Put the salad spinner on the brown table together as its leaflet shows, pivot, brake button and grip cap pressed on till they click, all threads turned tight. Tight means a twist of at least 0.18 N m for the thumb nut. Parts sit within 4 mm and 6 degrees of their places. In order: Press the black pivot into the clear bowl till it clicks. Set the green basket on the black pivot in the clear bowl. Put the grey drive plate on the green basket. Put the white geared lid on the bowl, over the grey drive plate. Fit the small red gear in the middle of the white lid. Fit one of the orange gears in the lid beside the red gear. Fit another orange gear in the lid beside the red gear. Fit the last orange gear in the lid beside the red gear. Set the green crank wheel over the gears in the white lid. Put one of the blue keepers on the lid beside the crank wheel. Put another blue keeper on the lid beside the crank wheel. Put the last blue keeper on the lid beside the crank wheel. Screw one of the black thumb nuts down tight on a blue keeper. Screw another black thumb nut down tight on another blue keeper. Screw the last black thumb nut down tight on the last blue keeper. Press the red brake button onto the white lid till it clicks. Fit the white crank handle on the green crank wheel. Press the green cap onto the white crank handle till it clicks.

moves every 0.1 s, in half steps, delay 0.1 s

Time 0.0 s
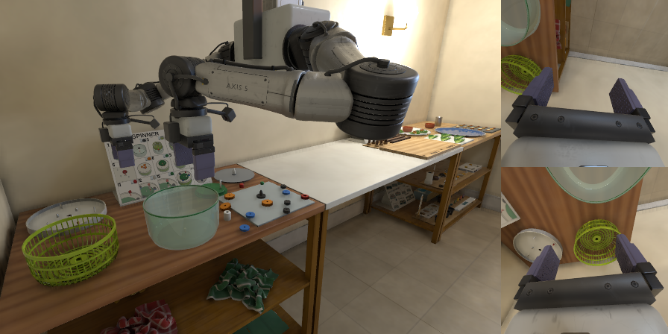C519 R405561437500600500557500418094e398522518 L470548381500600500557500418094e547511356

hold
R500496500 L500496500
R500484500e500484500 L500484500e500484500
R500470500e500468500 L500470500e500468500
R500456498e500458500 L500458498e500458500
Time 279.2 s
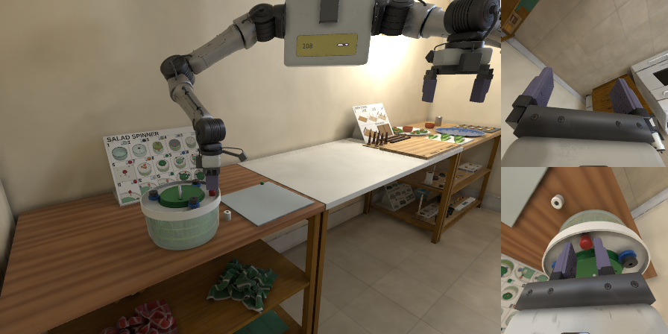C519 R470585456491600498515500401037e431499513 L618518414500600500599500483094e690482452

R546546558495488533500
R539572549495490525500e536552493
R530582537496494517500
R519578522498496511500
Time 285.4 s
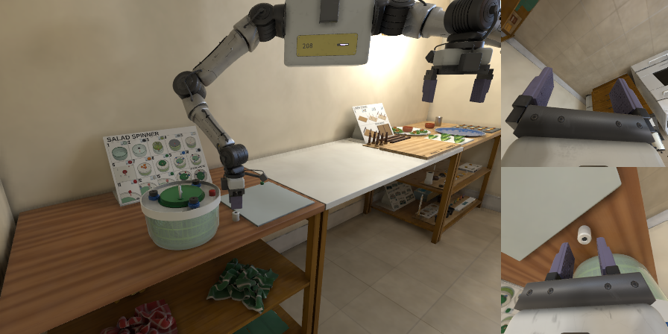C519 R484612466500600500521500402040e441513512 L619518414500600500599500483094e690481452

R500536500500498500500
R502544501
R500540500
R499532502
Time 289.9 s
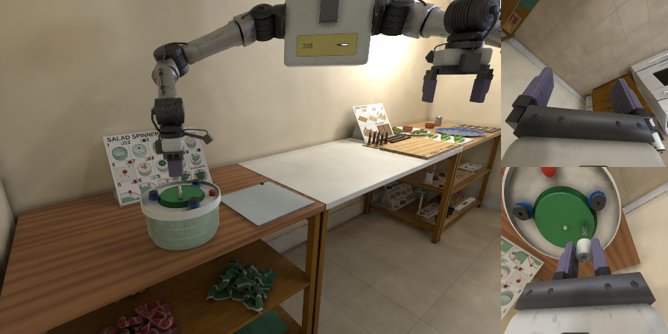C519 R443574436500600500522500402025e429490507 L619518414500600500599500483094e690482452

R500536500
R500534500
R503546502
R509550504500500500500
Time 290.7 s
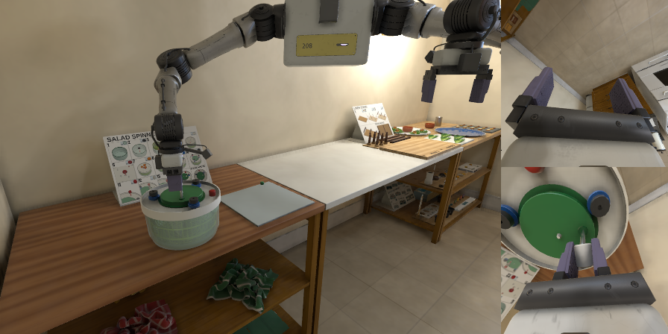C519 R442582435500600500522500402024e432495505 L618519414500600500599500483094e690482452

hold
hold
R510510507
R510490507
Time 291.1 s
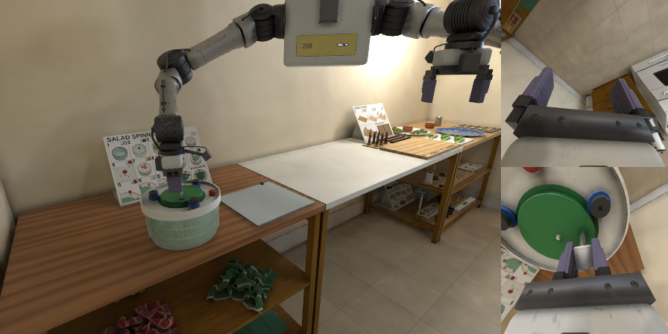C519 R442583435500600499522499402025e432495505 L618519414500600500599500483094e690482452

R507468504
R498448499
R496444499
R500450500
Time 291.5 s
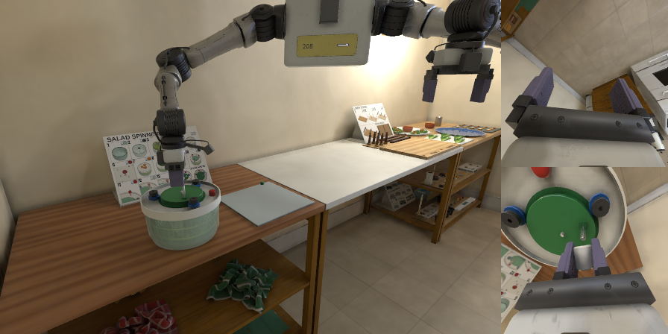C519 R443574436499600500522500402025e429490507 L619518414500600500599500483094e690482452

R502462501
R502476501
R500488500
hold
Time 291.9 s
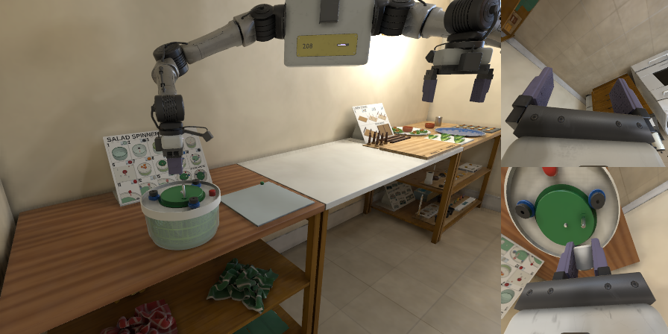C519 R443568436500600500522500402025e427488508 L619518414500600500599500483094e690482452

hold
hold
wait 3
R500502500501504506500
R500504500501508513500e502496489
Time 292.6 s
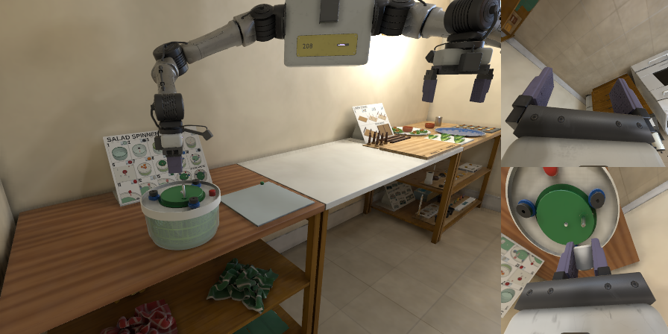C519 R443568436498600500521501402025e427488508 L619518414500600500599500483094e690482452

R500504500500514522500
R500506500501516527500
R501508503503518528500
R502506501503518531500
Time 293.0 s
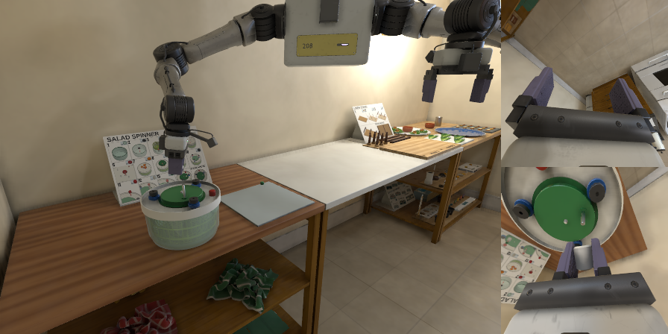C519 R443569436480598502509504400025e429489505 L619518414500600500599500483094e690481452

R501506503503518531500
R501506503503518528500
R501506503501518530500
R502506501503518531500
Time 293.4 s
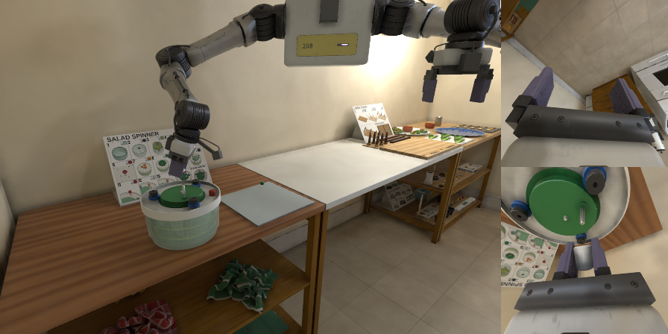C519 R443570436459591508494506400025e433492500 L619518414500600500599500483094e690481452

R502504501504518529500
R501504503504520529500
R501504503501518530500
R502506504501518530500
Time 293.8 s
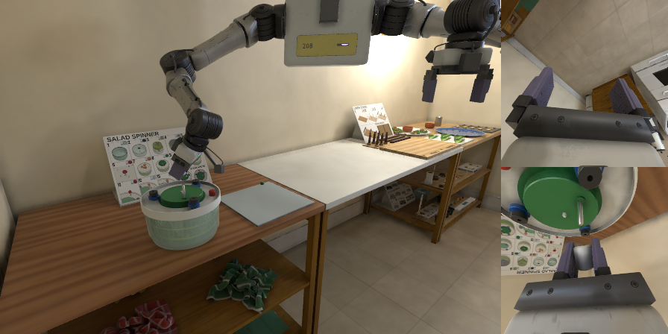C519 R444571437440578518477505403025e438497494 L619518414500600500599500483094e690481452

R502504504503518531500
R502504504504518529500e530516470
R502504501503516524500
R500502500501512520500
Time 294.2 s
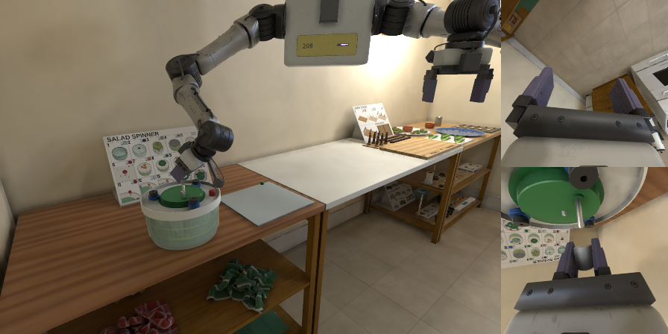C519 R444572438430566527465501406025e444501488 L619518414500600500599500483094e690481452

R501510503
R502516504501502503500
R502512501
R501504498500500500500
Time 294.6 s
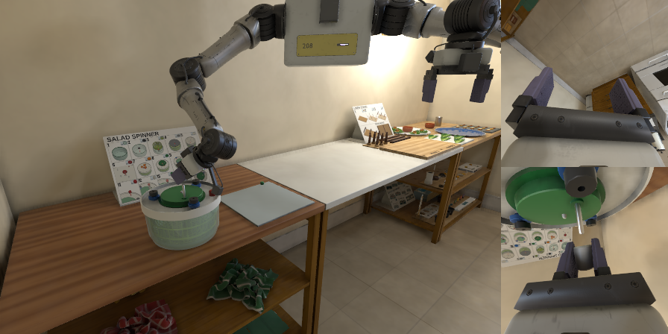C519 R444575438427562530462500407025e447503487 L619518414500600500599500483094e690481452

hold
hold
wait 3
R499510497
R499520497
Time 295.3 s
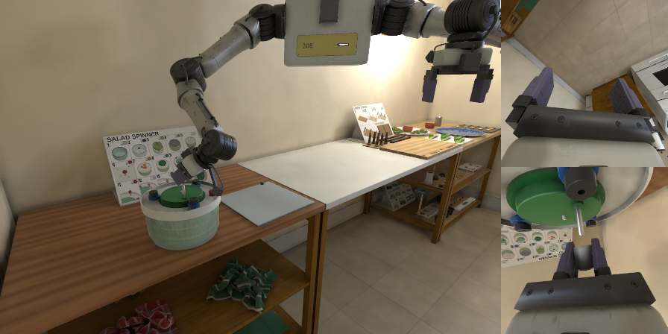C519 R444575438427562530462500407025e447504486 L619518414500600500599500483094e690481452

R500524500
R500524500
R500524500
R502524501
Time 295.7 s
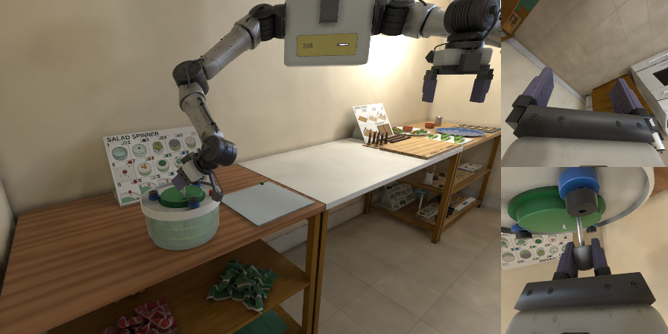C519 R444581438427562530462500407025e450506486 L619518414500600500599500483094e690481452

R500522500
R500522500
R500518500
R500516500
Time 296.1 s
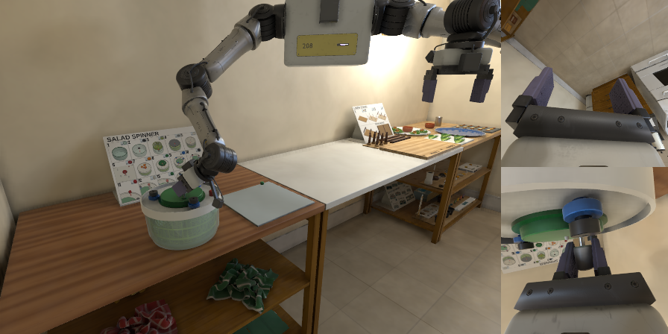C519 R444585438427562530462500407025e453509485 L619518414500600500599500483094e690481452

R500510500
hold
hold
hold
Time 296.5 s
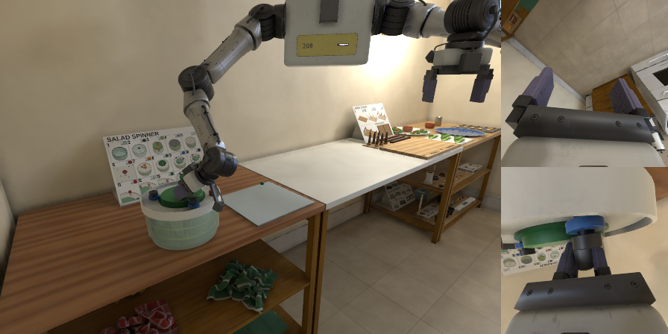C519 R444586438427562530462500407025e453509485 L619518414500600500599500483094e690481452

R500500500500500500510
hold
hold
hold
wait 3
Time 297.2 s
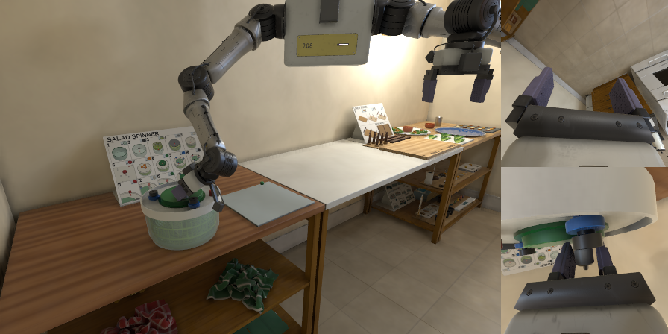C519 R444586438427562530462500407035e453509485 L619518414500600500599500483094e690481452

hold
R500474500e484482499
R500444500e469468503
R501416503e456458511
R507408512501500498497e451456522
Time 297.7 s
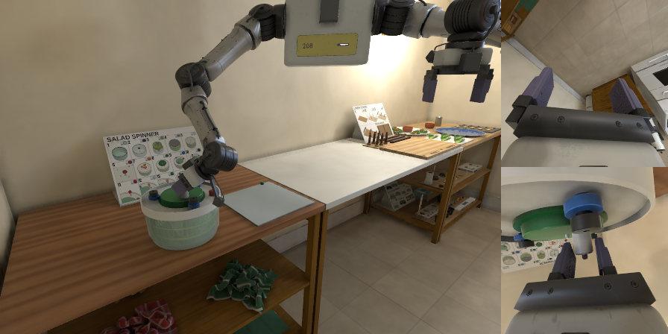C519 R444576438427562529463500407035e447503486 L619518414500600500599500483094e690481452

R524444543501492491500e453470538
R543492573501484481500e457486553
R554526592503480478500
R554538592503480478500
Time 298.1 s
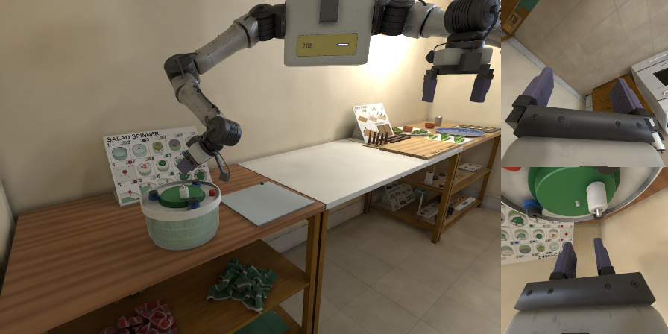C519 R451570449431569523470503405032e438500496 L619518414500600500599500483094e691482452

R555544590501482477500
R555546593501482477500e485508548
R555544593501482477500
R555542590501480477500
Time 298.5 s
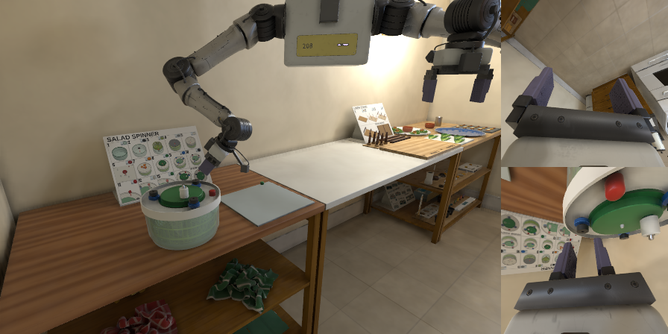C519 R463579468441579515486508401032e435502507 L619518414500600500599500483094e690481452

R555542590503480478500
R555542590503482478500
R555542590501482477500e498512535
R555542590501480477500e499512533
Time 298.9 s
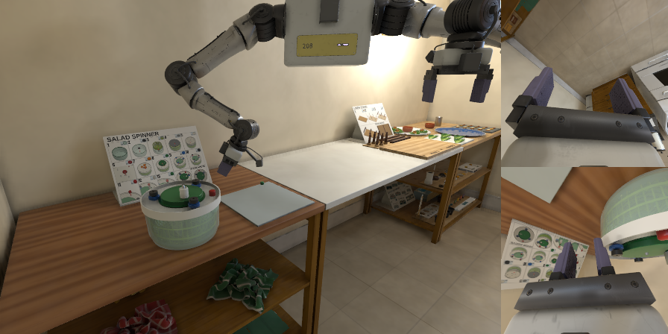C519 R475588488453588508501510401032e434505516 L619518414500600500599500483094e690482452

R555542590500480478500e504516534
R555542590500482478500
R555540590501482477500
R556540591501480477500
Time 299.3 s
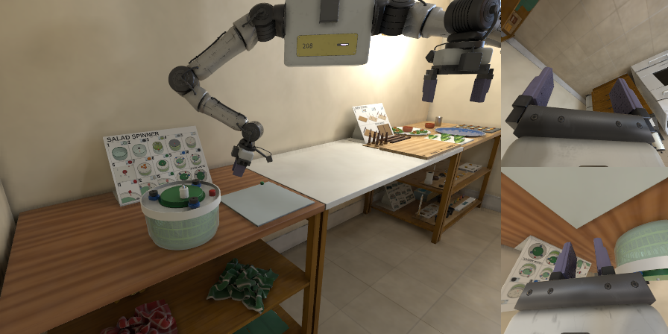C519 R488598510470595502519509402032e435509524 L619518414500600500599500483094e690481452

R556540591501480477500e514524529
R557540590501482477500e517526538
R554540588501482477500e520528552
R555538590501482477500
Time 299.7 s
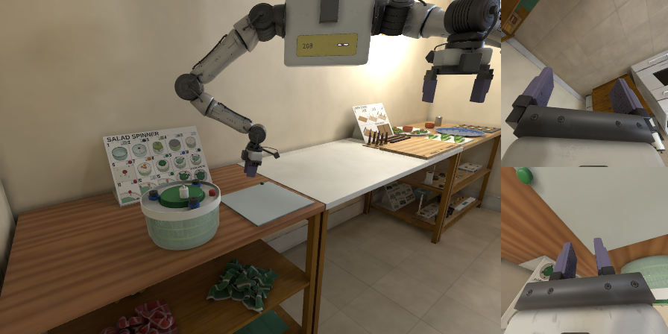C519 R499606527484599500533505406032e439515533 L619518414500600500599500483094e690481452

R547534580501482481500e521522551
R540528566501486484500e520518545
R528518548501490488500
R517510528500494493500
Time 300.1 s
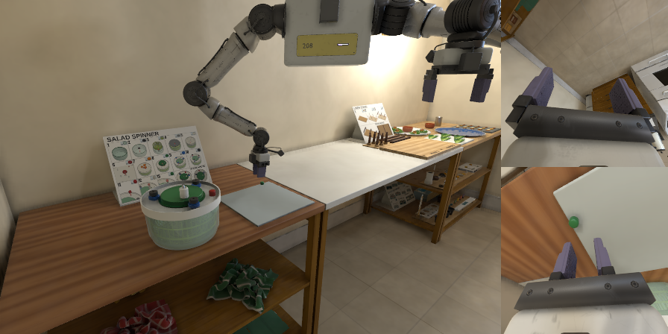C519 R509613544498600500545501411032e443519542 L619518414500600500599500483094e690481452

R507506512
R502502504
hold
hold
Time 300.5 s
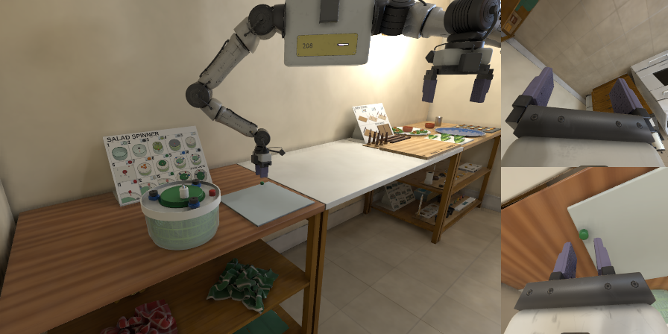C519 R510614546499600500546500411032e444520543 L619518414500600500599500483094e690481452

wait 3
R502518501
R504534501501498498500
R506540502e519518515
R502538501500500500500
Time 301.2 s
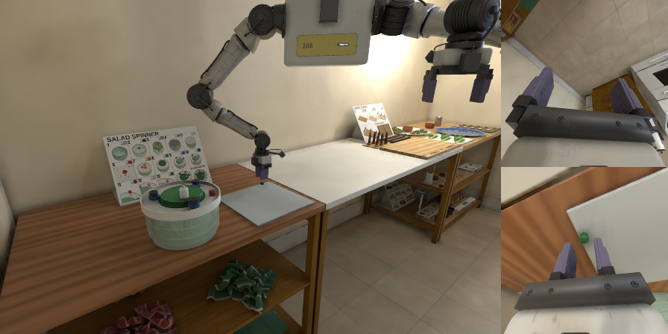C519 R511618546500600500546500411032e447522544 L619518414500600500599500483094e690481452

R498528503
R498518499
R498510499
hold
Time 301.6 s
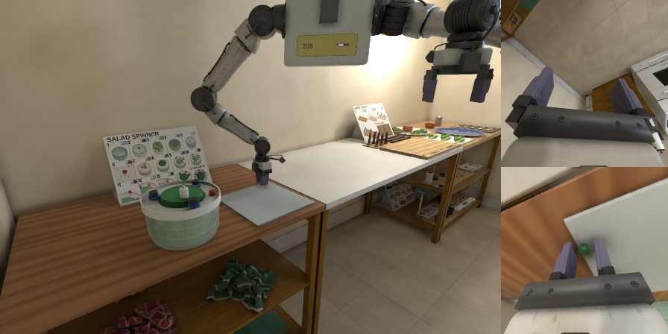C519 R510624546500600500546500411032e449524545 L619518414500600500599500483094e690482452

hold
R501498498500500500468
hold
R500500500
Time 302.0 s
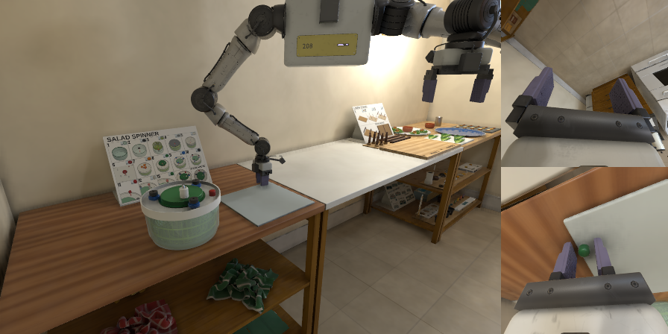C519 R511624546500600500546500411032e449524545 L619518414500600500599500483094e690482452

hold
hold
hold
hold
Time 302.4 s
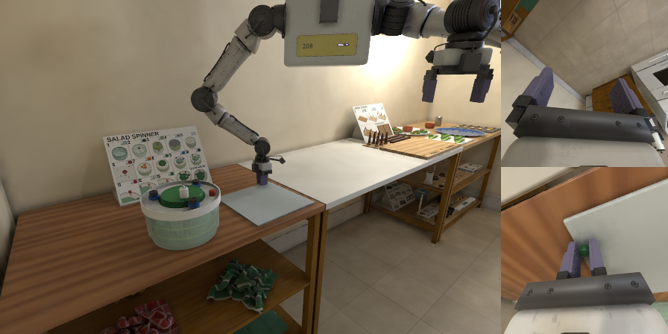C519 R511624546500600500546500411017e449524545 L619518414500600500599500483094e690482452

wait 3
R498478496
R493454488
R479442467
R466442443e456456472
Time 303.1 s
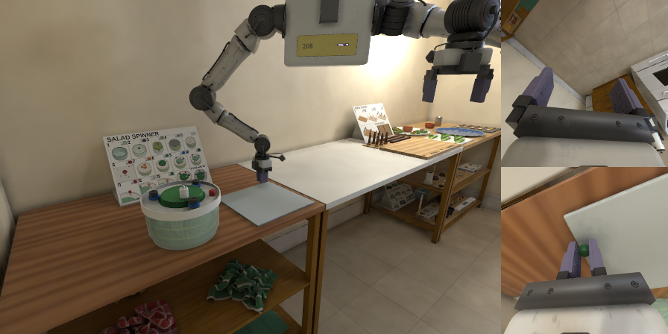C519 R510618545500600500546500411017e444520544 L619518414500600500599500483094e690482452

R457448425e455454462
R453456417e459454465
R451460416e464454468
R452460414e466454468
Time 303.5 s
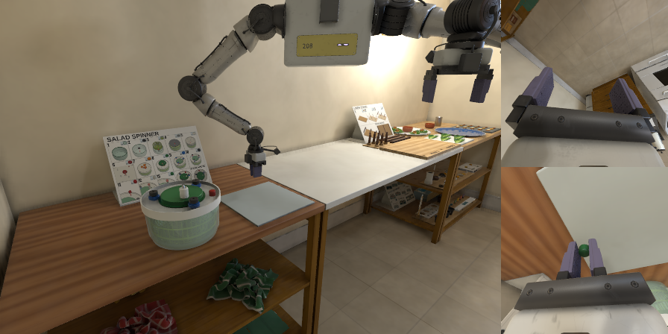C519 R500607529500600500546500411017e435510537 L619518414500600500599500483094e690481452

R452462414e470454470
R452462414e473456472
R451460416e475456473
R451460416e478458475
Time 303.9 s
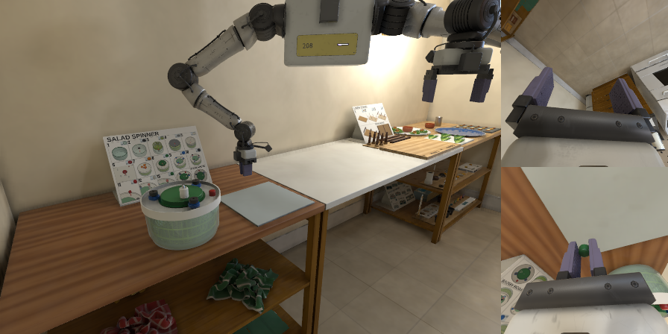C519 R490598510500600500546500411017e429500531 L619518414500600500599500483094e690482452

R453462417e481460478
R452464414e484464477
R451464411e487468477
R450466413e491474477
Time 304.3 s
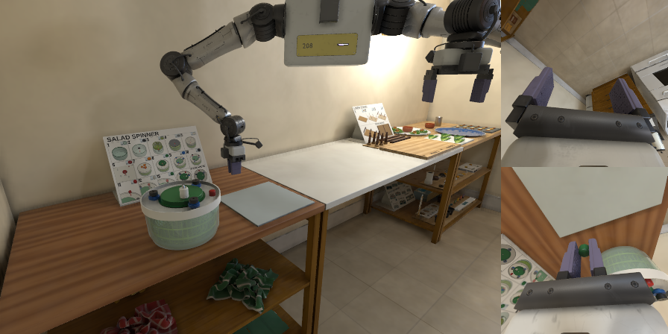C519 R478589489500600500546500411017e425492526 L619518414500600500599500483094e690482452

R450468413e494478477
R450470413e496480473
R450470413
R450470413
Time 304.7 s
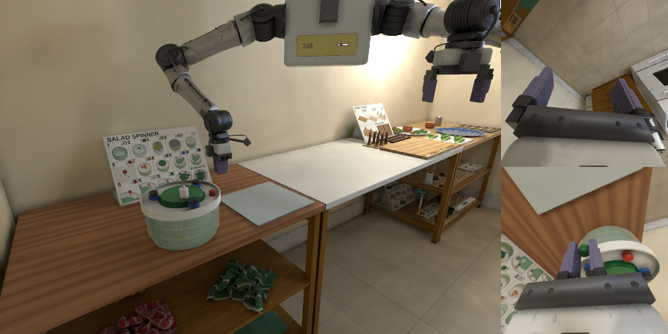C519 R467582470500600500546500411017e424487520 L619518414500600500599500483094e690481452

R450472413
R450472410
R450472413
R453472417
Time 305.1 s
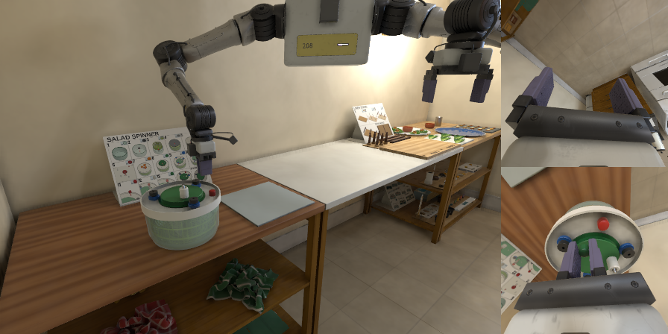C519 R458577453500600500546500411017e426486513 L619518414500600500599500483094e690481452

R459476426e509494462
R467480439
R476486457
R485492475
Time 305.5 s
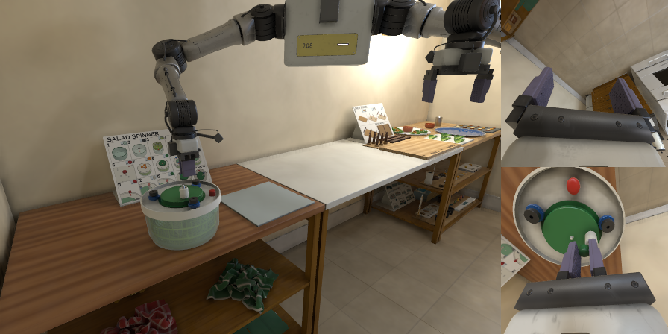C519 R449571437500600500546500411017e428486506 L619518414500600500599500483094e690481452

R492498490
R498498496
hold
hold
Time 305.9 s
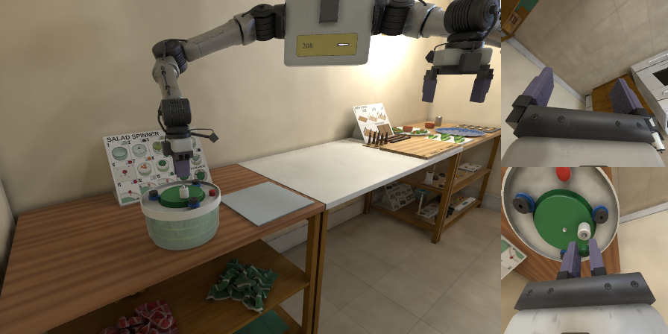C519 R448571436500600500546500411017e428486505 L619518414500600500599500483094e690481452

hold
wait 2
R499520502
R496536502
R499538502
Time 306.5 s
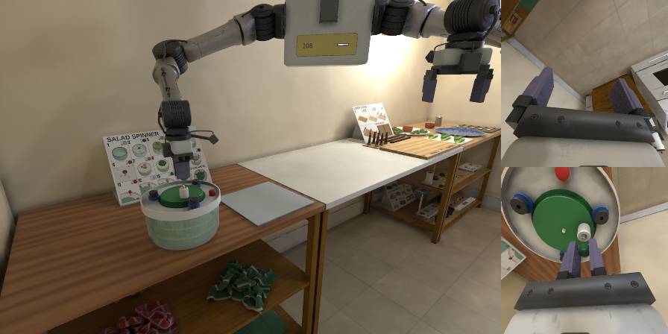C519 R447575436500600500546500411017e429488504 L619518414500600500599500483094e690481452

R500532500
R500524500
R500520500
R500512500
